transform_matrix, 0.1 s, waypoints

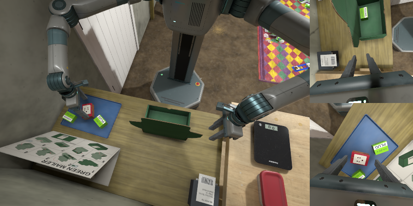R 697 -409 94, 1 0 -100, 83 55 1, 109. L 649 270 172, 17 -21 -96, -98 -16 -14, 40. Base. Camera 897 99 896, -39 -16 -91, -32 95 -3
right matrix: -0.554 0.833 0.008 0.697 0.833 0.554 0.002 -0.409 -0.003 0.008 -1.000 0.094; gripper: 0.109
left matrix: 0.124 -0.978 0.169 0.649 -0.963 -0.160 -0.215 0.270 0.237 -0.136 -0.962 0.172; gripper: 0.040
base: 0.000 0.000 0.000

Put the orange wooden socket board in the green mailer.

right matrix: -0.502 0.865 0.004 0.701 0.865 0.502 0.001 -0.429 -0.001 0.003 -1.000 0.088
left matrix: 0.119 -0.978 0.169 0.649 -0.963 -0.155 -0.218 0.270 0.240 -0.137 -0.961 0.172
